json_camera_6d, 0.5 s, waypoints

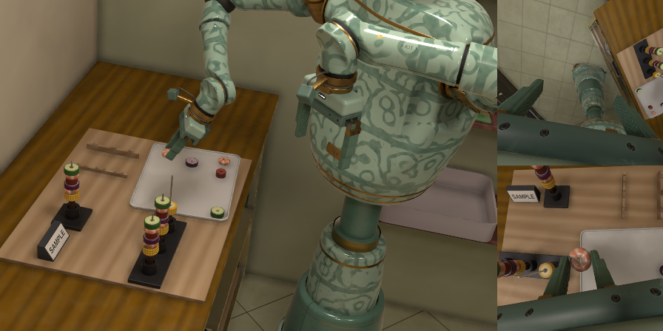R -200 -38 1971, -60 70 40, -9 -55 83, 32. L 132 -35 1372, -12 83 54, -58 -50 64, 110. Base. Camera 1254, 12 -83 -54
{"right": {"position": [-0.200, -0.038, 1.971], "rotation": [-0.797, -0.459, -0.393, -0.093, -0.550, 0.830], "gripper": 0.032}, "left": {"position": [0.132, -0.035, 1.372], "rotation": [-0.804, 0.239, -0.544, -0.583, -0.497, 0.643], "gripper": 0.110}, "base": [0.000, 0.000, 0.000]}

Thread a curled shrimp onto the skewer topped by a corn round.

{"right": {"position": [-0.184, -0.003, 1.881], "rotation": [-0.791, -0.422, -0.443, -0.162, -0.553, 0.817], "gripper": 0.028}, "left": {"position": [0.132, -0.035, 1.372], "rotation": [-0.804, 0.238, -0.544, -0.583, -0.497, 0.643], "gripper": 0.110}, "base": [0.000, 0.000, 0.000]}
